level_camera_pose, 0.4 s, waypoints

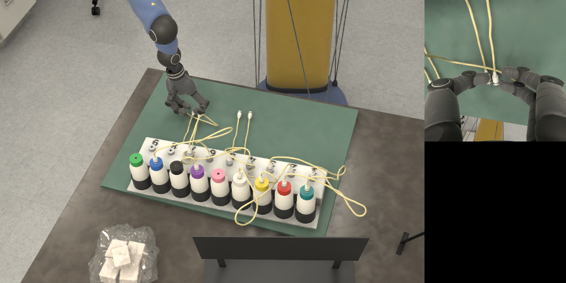R -197 1511 1401, 17 98 -4, -89 17 41, 19, tips 0 -22 157, 15 21 159, -15 19 159. Base. Camera 1548, -6 77 64, 100 8 0
R451878600517598496411517541019t500500500i500500500m500500500 B500500500

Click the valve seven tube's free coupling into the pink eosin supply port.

R451882600517598495411517542012t500505501i500497501m500497501
